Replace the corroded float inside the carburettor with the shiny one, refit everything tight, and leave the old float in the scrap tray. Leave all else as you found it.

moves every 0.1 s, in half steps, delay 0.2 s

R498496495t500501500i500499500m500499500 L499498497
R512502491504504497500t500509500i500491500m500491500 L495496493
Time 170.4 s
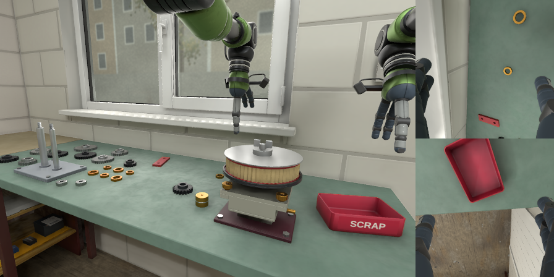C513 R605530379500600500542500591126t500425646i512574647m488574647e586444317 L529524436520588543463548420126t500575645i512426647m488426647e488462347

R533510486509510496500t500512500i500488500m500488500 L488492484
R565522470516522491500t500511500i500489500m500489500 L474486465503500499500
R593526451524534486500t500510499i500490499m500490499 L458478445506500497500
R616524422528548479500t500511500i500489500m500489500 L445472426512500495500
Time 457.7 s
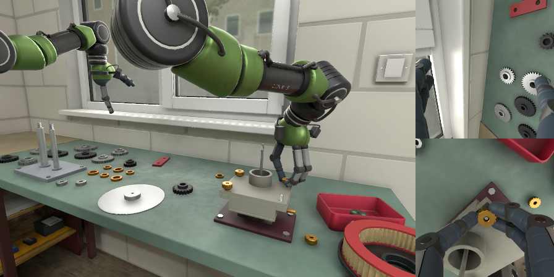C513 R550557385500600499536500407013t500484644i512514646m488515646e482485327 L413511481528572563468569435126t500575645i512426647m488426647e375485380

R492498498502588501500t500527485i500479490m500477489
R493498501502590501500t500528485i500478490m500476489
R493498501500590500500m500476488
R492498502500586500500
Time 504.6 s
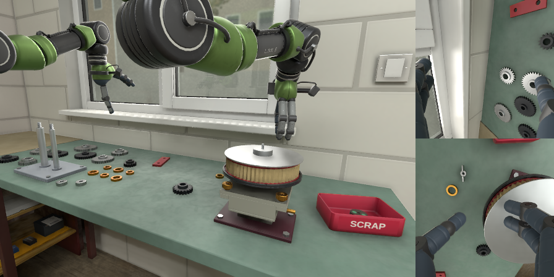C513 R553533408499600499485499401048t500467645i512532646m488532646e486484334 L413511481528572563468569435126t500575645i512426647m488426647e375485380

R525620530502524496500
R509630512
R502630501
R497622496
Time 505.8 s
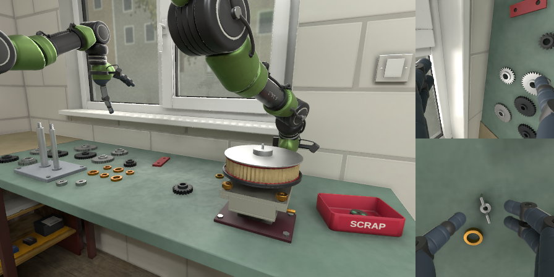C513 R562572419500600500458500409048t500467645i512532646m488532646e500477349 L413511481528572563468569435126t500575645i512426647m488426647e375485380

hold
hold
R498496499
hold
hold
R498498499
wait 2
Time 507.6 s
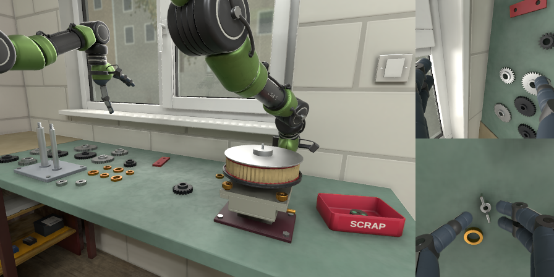C513 R562572420500600500458500409030t500476645i512522646m488524646e499477349 L413511481528572563468569435126t500575645i512426647m488426647e375485380

Rt500497502i500503501m500501501
hold
Rt500494502
hold
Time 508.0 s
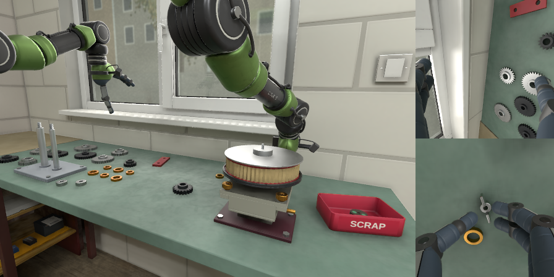C513 R562572420500600500458500409021t500481644i512519646m488520646e499477349 L413511481528572563468569435126t500575645i512426647m488426647e375485380

R498500499500494500500
R498502499502484501500
R497510501502474501500
R497520501502468501500
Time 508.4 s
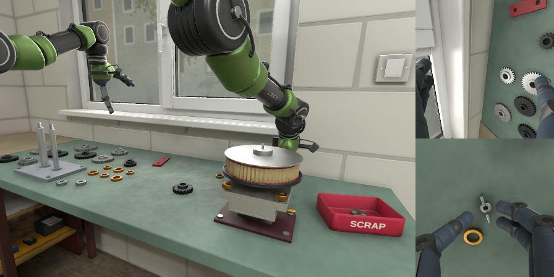C513 R562572420500600500461500408028t500477645i512522647m488522647e500477349 L413511481528572563468569435126t500575645i512426647m488426647e375485380

R497528501500472500500
R500530500500482500500
R498526499
hold
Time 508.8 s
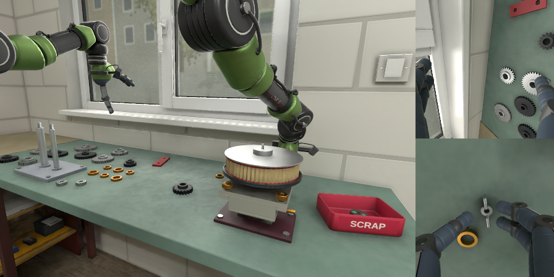C513 R562577420500600500476500403028t500477645i512522647m488522647e505474353 L413511481528572563468569435126t500575645i512426647m488426647e375485380

hold
hold
hold
hold
hold
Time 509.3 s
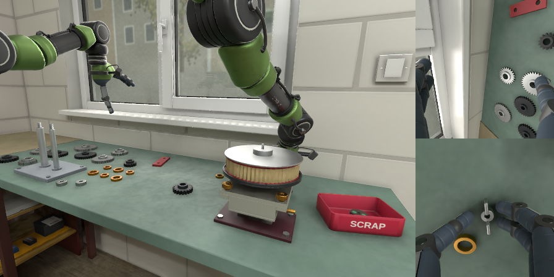C513 R562579420500600500477500403028t500477645i512522647m488522647e506473354 L413511481528572563468569435126t500575645i512426647m488426647e375485380

R498500499t500505500i500495500m500495500
R498502499
Rt500505500i500494500m500494500
Rt500505500i500494500m500494500
Rt500505500i500495500m500494500
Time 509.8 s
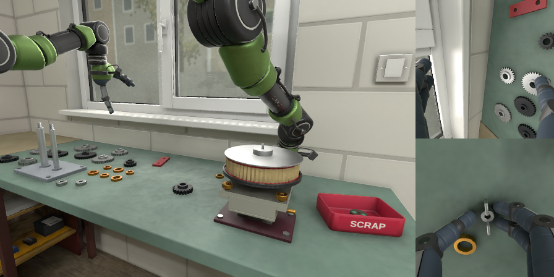C513 R562579420500600500477500403021t500481645i512519647m488518647e507473355 L413511481528572563468569435126t500575645i512426647m488426647e375485380

Rt500505500i500495500m500494500
Rt500505500i500494500m500494500
Rt500505500i500494500m500494500
Rt500503499i500498499m500497499
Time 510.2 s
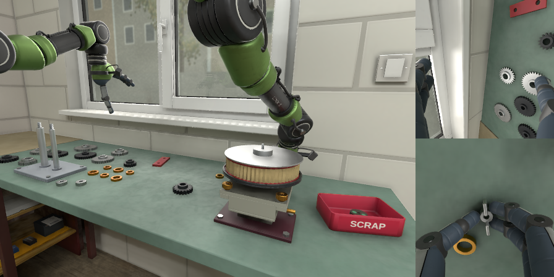C513 R562579420500600500477500403010t500486646i512513647m488512647e507472355 L413511481528572563468569435126t500575645i512426647m488426647e375485380

Rt500507496i500495497m500494497
Rt500512494i500491495m500491495
Rt500513494i500490496
Rm500491496
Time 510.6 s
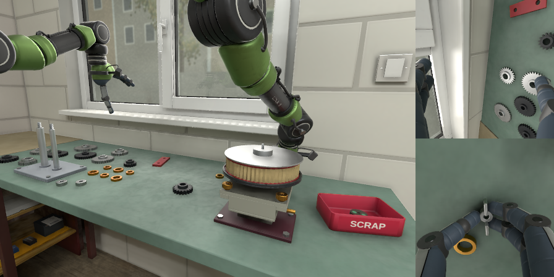C513 R562579420500600500477500403006t500488645i512512646m488510647e507472355 L413511481528572563468569435126t500575645i512426647m488426647e375485380

R499496497t500509496i500492497m500493497
R499486497t500507497i500493497m500495498
R499470497
R498440499
